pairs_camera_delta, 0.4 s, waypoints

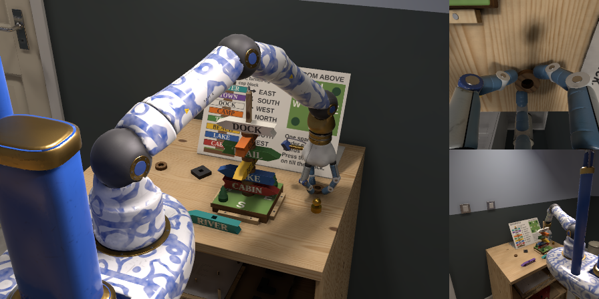R 250 103 1559, 2 86 51, 78 -33 53, 29, tips 0 -19 144, 23 10 145, -23 9 145. Base. Camera 1666, -2 -86 -51

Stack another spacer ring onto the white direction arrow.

position x=-26 y=-129 z=-83 rotation rx=+0.5 ry=-3.5 rz=-2.6 grip=-15 thumb thumb_x=+0 thumb_y=+1 thumb_z=+0 index index_x=-11 index_y=-2 index_z=-3 middle middle_x=+10 middle_y=-2 middle_z=-3 | base forward=+0 left=+0 turn_left=+0.0
